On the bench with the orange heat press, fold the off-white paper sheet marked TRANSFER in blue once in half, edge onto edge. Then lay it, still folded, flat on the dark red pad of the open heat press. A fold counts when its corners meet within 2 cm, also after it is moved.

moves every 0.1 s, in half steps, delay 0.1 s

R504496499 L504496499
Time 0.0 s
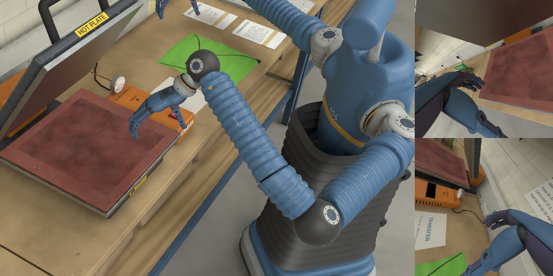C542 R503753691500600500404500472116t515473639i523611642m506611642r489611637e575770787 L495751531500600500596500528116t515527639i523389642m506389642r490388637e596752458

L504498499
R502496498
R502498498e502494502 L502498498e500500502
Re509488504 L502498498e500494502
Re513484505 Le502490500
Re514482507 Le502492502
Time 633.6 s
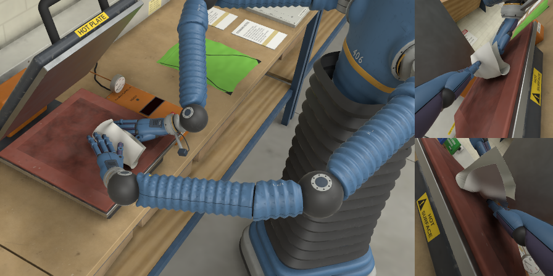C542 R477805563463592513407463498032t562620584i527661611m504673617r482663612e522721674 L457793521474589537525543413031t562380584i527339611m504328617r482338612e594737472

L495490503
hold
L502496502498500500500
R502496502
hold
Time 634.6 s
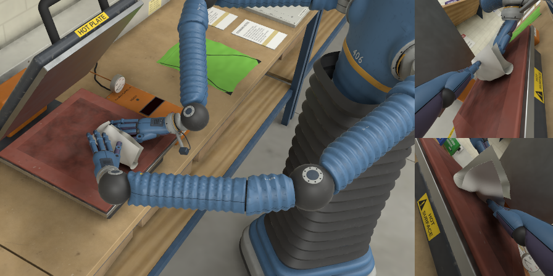C542 R478805564464593511407464499032t562620584i527661611m504673617r482663612e522721675 L456792521475589537521543412031t562380584i527339611m504328617r482338612e591737475

R512492508495500497500
R513492505495500497500 L500496502
R511490504495500497500
R508486500496500499500 L503494504
R508484500496500499500
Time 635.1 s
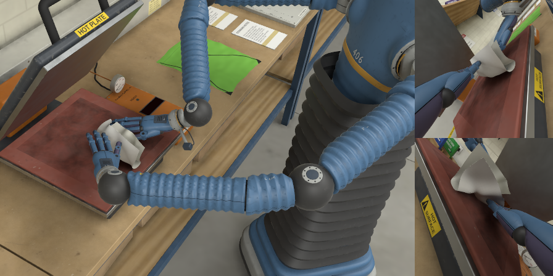C542 R481803564466594507406466501032t562620584i527661611m504673617r482663612e522720679 L456792521475589537521543412031t562380584i527339611m504328617r482338612e591737475

R508484500
R508486498498500498500 L503496504
R506486499498500498500 L503496505
L506496509
R503496504 L509496512
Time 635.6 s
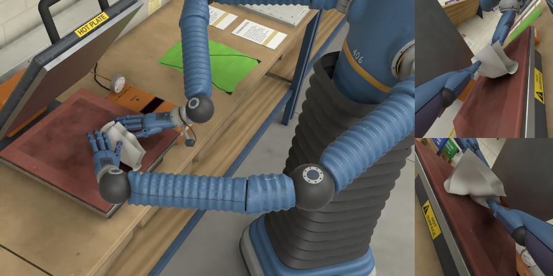C542 R482800563467594505406467501032t562620584i527661611m504673617r482663612e522719679 L456792521475589537521543412031t562380584i527339611m504328617r482338612e591737475

L509498512
R503498504 L509498512
R503498504 L509496512
R503498505 L509496514
R501500506 L507498515
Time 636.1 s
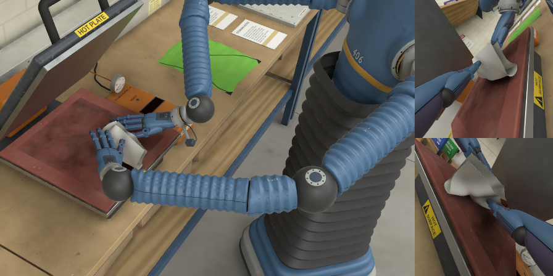C542 R483801564467594505405467501032t562620584i527661611m504673617r482663612e522720680 L458792524475589537521543412031t562380584i527339611m504328617r482338612e593737473

R502502508500500502500 L507500513
R502502508502498502500 L509500514
R502502508504498501500 L509500514
R501502506 L509500512
R501502506502498502500 L506500511
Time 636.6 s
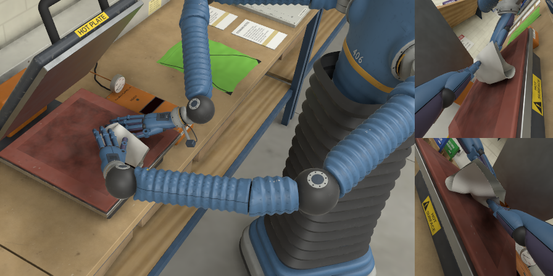C542 R483802565467594507406467500032t562620584i527661611m504673617r482663612e522720680 L460794527475589537521543412031t562380584i527339611m504328617r482338612e594738472

R501500506 L506498509
hold
hold
hold
R503498504500500502500 L504498507
R503500505502500502500 L504498511500502500500
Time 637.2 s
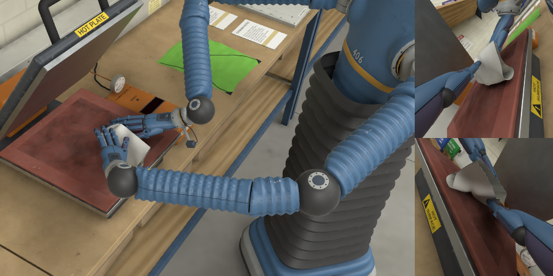C542 R483803566466594507406466499032t562620584i527661611m504673617r482663612e522720680 L460794528475589537521543412031t562380584i527339611m504328617r482338612e595738471

R503502505502500502500 L507498513
R501500506502500502500 L507498513
R501500506502500502500 L507498513
R501500504502500502500 L507498515500502500500
R503500504502500502500 L507500513
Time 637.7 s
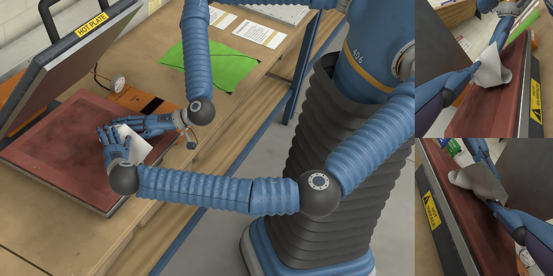C542 R483804566465593509406465498032t562620584i527661611m504673617r482663612e522720680 L462795531476589538520543412031t562380584i527339611m504328617r482338612e595738471

R503500505502500502500 L507500513
R503500505 L507500513500502500500
R503502505 L507502513
R504502507502500502500 L507502513
R502500508 L506502511
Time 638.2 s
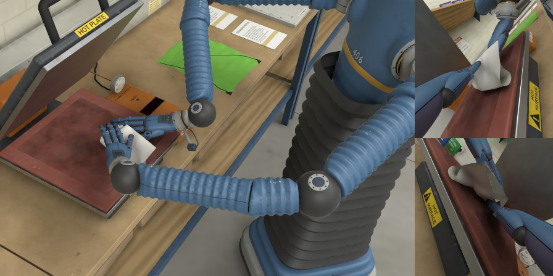C542 R483805568464592511407464497032t562620584i527661611m504673617r482663612e522720679 L463796534477589538519543412031t562380584i527339611m504328617r482338612e595739471

R503500505 L506502511500502500500
R503500505500500502500 L506502511
R503500505 L504500509
hold
hold
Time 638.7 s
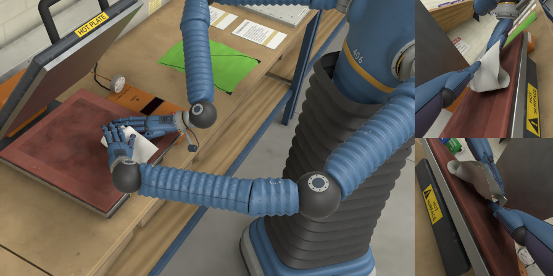C542 R483806568462592512407463497032t562620584i527661611m504673617r482663612e522720679 L464797536477589539518543412031t562380584i527339611m504328617r482338612e595740471

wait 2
R493496504 L495496505
R485494507500500498500 L487496507
R481494508 L482496510
R481496508 L482496510
R481496508 L483496508
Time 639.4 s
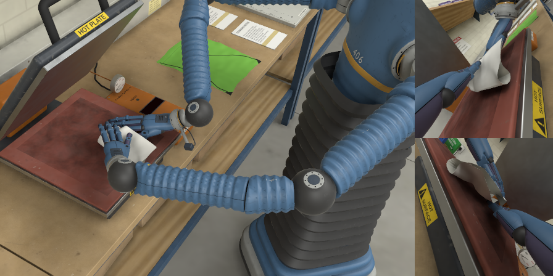C542 R480805569464592512407464497032t562620584i527661611m504673617r482663612e522720680 L460797537477589539518543412031t562380584i527339611m504328617r482338612e592740475

R483494508500500498500 L483498508
R483494508 L484498510
R483494508 L483496508
R483494508 L483496508
R483494508500500498500 L484496510
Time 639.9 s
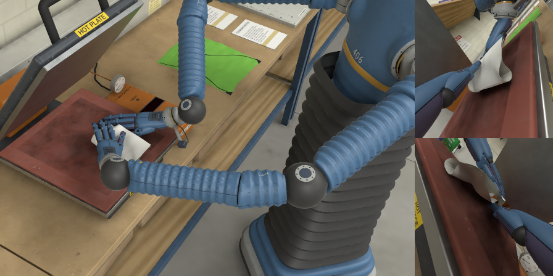C542 R475805571465593512407465497032t562620584i527661611m504673617r482663612e522719682 L456798538477589539518543412031t562380584i527339611m504328617r482338612e589740479

R483496508 L483496508
R483496508 L483496508
hold
R498494502500502500500 L498496502
hold
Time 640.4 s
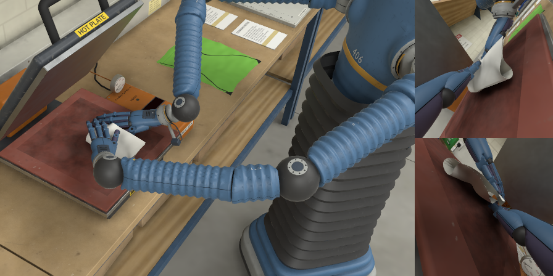C542 R471805572466593512406466497032t562620584i527661611m504673617r482663612e522718683 L452798539477589539518543412031t562380584i527339611m504328617r482338612e585740484

R502496500500500500500
hold
hold
R504496507 L503498504
R505496513 L503500504
R507496515 L503502504498500500500
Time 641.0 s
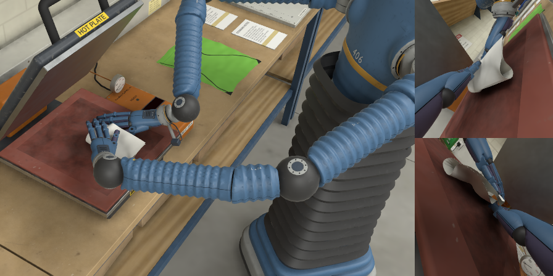C542 R472805572466593512406466497032t562620584i527661611m504673617r482663612e522718684 L452798539477589539518543412031t562380584i527339611m504328617r482338612e585740484

R509496514 L503502504
R507496515 L503502504
R505496515 L505502503
R507496515
R510496516 L502500502498500500500
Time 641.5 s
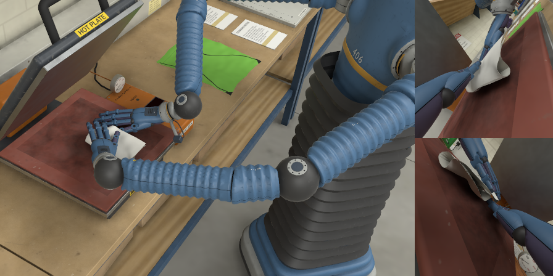C542 R473805576466593512406466497032t562620584i527661611m504673617r482663612e522718687 L452800540477590538518542411031t562380584i527339611m504328617r482338612e585741484

R512496516 L502500502
R512498516 L503500504
R510498518 L503500504
R510496518 L503500504498500502500
R510496518 L502500502
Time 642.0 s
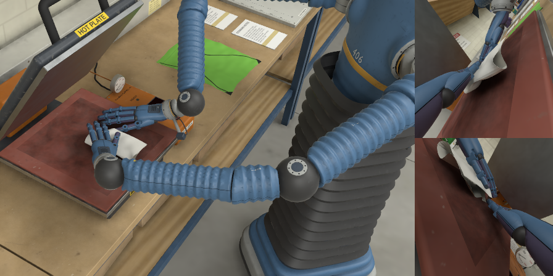C542 R475805580466593512406466497032t562620584i527661611m504673617r482663612e523717691 L452801540477590537518542411031t562380584i527339611m504328617r482338612e585741484

R512496516 L502500502
R508496511
hold
hold
hold
hold
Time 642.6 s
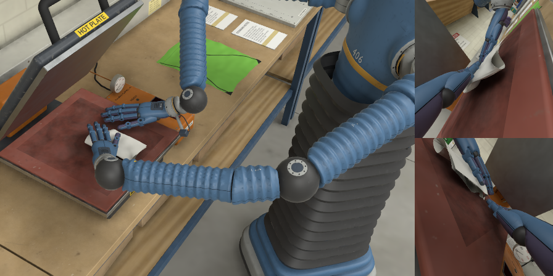C542 R477805582466593512406466497032t562620584i527661611m504673617r482663612e523717693 L452801540476590537518541411031t562380584i527339611m504328617r482338612e585741484

hold
R502498500
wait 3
L502492502
L502488502
L502484502
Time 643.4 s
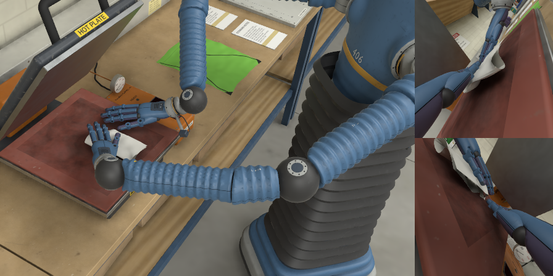C542 R477805582466593512406466497032t562620584i527661611m504673617r482663612e523717693 L452801540476590537518541411031t562380584i527339611m504328617r482338612e585741484

L502484502
L502484502
L502486502
L502484502
L504482499
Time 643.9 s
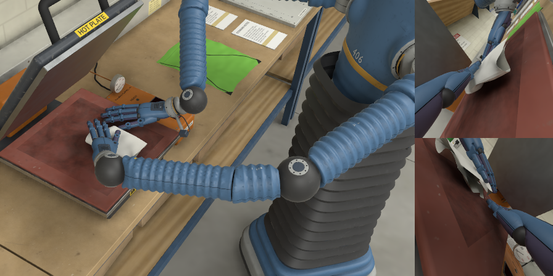C542 R477805582466593512406466497032t562620584i527661611m504673617r482663612e523717693 L452798540476590537518541411031t562380584i527339611m504328617r482338612e585740483

L504478499498500500500
L506476499
L506474501
L506476501498500500500
L504476501
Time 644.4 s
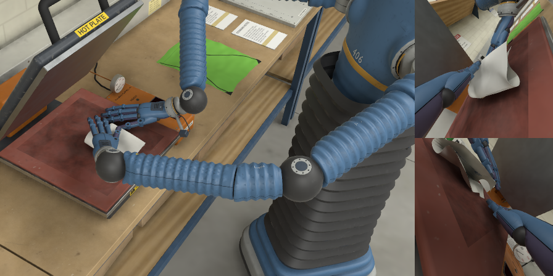C542 R477805582466593512406466497032t562620584i527661611m504673617r482663612e523717693 L453794539476590536518541410031t562380584i527339611m504328617r482338612e586737481

L506476499
L504482499500500498500
hold
hold
hold
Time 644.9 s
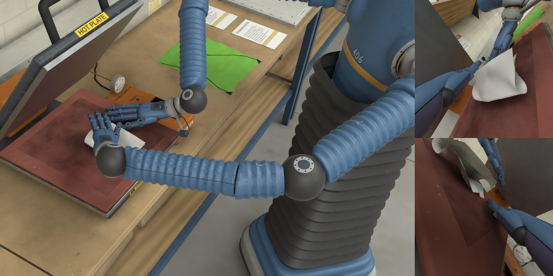C542 R477805582466593512406466497032t562620584i527661611m504673617r482663612e523717693 L453790539476591535518540410031t562380584i527339611m504328617r482338612e586735480

hold
R503490495502492498500 L502494491496498501500
R503484487504484497500 L500490482494496501500
R500484482507480496500 L499488476494494501500
R498488480509480496500 L499490476494494501500
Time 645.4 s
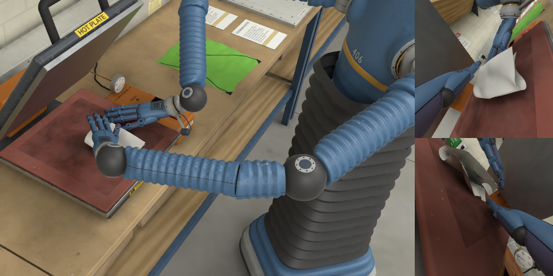C542 R477803580466593511406467489032t562620584i527661611m504673617r482663612e523716693 L453789536475591532519537409031t562380584i527339611m504328617r482338612e587733479

R495492478508482498500 L497490474494496501500
R496494480504484501500 L495490477494496501500
R497498486506490501500 L497492478492496502500
R499498494511498502500 L498494480492496502500
R500498500513500503500 L501498484494496501500
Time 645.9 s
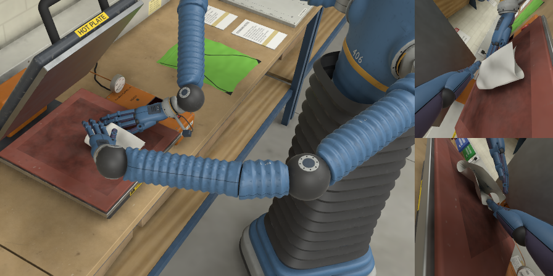C542 R476803575465593516408470474032t562620584i527661611m504673617r482663612e522712688 L451788528473593525523532408031t562380584i527339611m504328617r482338612e588730477

R501500504513500503500 L504504489496496501500
R501500504513500501500 L503508493
R501500504511500502500 L501508496498498500500
R501498504 L502504500498498500500
hold
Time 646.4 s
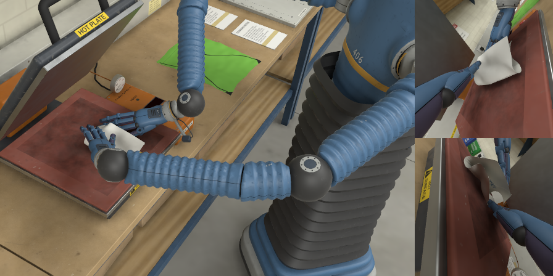C542 R475803576464590524409471471032t562620584i527661611m504673617r482663612e522711684 L451791526472593522525530408031t562380584i527339611m504328617r482338612e589730476

hold
L503494504
hold
hold
hold
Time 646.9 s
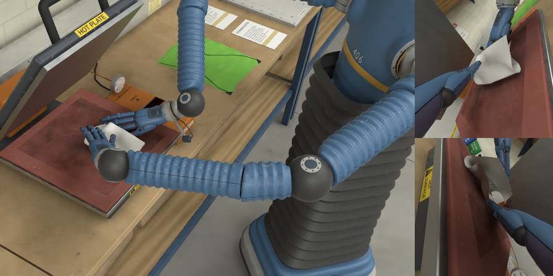C542 R475803576464590524409471471032t562620584i527661611m504673617r482663612e522710684 L451790526472593522525530408031t562380584i527339611m504328617r482338612e589730476

hold
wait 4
L502508502
L502520502
L502524502
L500520502
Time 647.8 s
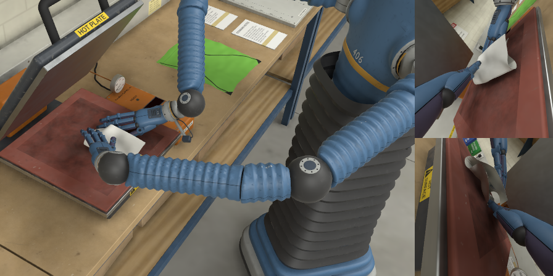C542 R475803576464590524409471471032t562620584i527661611m504673617r482663612e522711684 L451794526472593522525530408031t562380584i527339611m504328617r482338612e589732476

L500516500
L500514498
L496510493
L496506489
L493504487
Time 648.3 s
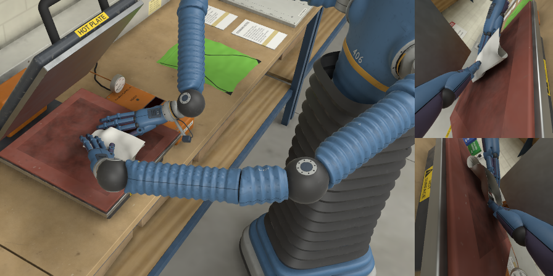C542 R475803576464590524409471471032t562620584i527661611m504673617r482663612e522711684 L450798524472593522525530408031t562380584i527339611m504328617r482338612e588735478

L494502489
hold
hold
hold
L500502500498500502500
L498510498499500504500
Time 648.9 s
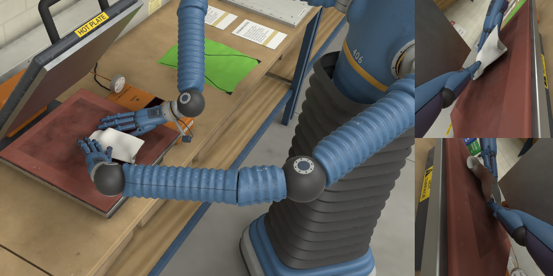C542 R475803576464590524409471471032t562620584i527661611m504673617r482663612e522710684 L449800522472593522525530408031t562380584i527339611m504328617r482338612e587736480

L498514498500500508500
L498510500500500510500
L498506500498500509500
L500504500496500509500
Rt500500499 L500504500i500502501
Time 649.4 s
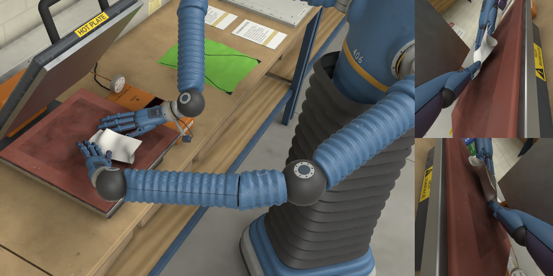C542 R475803576464590524409471471032t562620584i527661611m504673617r482663612e522710684 L447803521465591522523531408032t562379584i527338610m504328617r482338612e588739479

hold
hold
Li500502502
Lt500501500i500502503
L503498504
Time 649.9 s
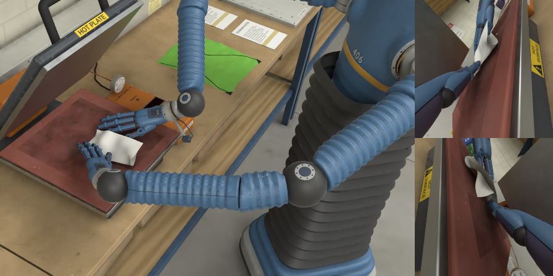C542 R475803576464590524409471471031t562620583i527661611m504673617r482663612e522711684 L447804521464591522522531408031t562379584i527338609m504328617r482338612e588739479

Li500503503
Rt500500501
Li500502502
hold
Lt501500501
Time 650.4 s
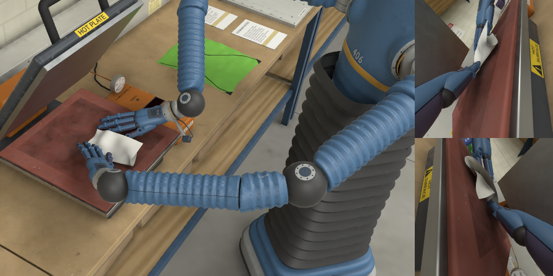C542 R475803576464590524409471471031t562620584i527661611m504673617r482663612e522711684 L447804521464591522522531408031t561380583i527340611m504328617r482338612e588739479

hold
Li501501502
Lt502500500
Li501501502
Rt501500499
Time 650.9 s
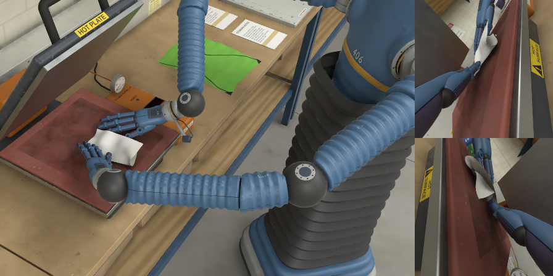C542 R475803576464590524409471471031t562620584i527661611m504673617r482663612e522711684 L447804521464591522523531408031t561380584i527339611m504328617r482338612e588739479

hold
R502496502498500500500 L501498504498500498500
R502498500491500498500 L503498505500502492500
R502498498483500495500 L505498505503502483500t502501500i500502502
R502496500479500496500t500500501 L507498505503502477500
R503496504481500496500 L505498505503504477500
